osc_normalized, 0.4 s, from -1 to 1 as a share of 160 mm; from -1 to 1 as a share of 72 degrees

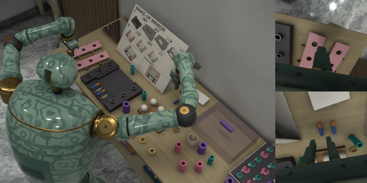R 548 -417 108, 0 0 -100, -45 -89 0, 26. L 546 200 106, 0 0 -100, 48 88 0, 0. Base. Camera -487 -637 1438, 56 24 -79, 40 -92 0

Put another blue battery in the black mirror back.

[0.025, -0.001, -0.373, -0.004, -0.001, 0.001, 0.52, 0.000, 0.000, 0.000, 0.000, 0.000, 0.000, 0.99, 0.000, 0.000, 0.000]
